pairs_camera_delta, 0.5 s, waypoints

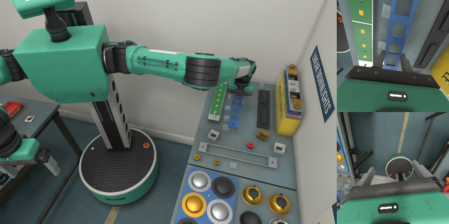R -370 164 592, 6 69 72, -100 6 2, 110. L 345 -49 1078, 6 69 72, 95 18 -26, 45. Base. Camera 1633, -6 -69 -72

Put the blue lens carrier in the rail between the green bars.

R: position x=+1 y=+0 z=+0 rotation rx=-0.1 ry=+0.0 rz=+0.0 | L: position x=-16 y=-64 z=+37 rotation rx=+0.1 ry=-0.1 rz=+0.1 grip=-5 | base forward=+0 left=+0 turn_left=+0.0
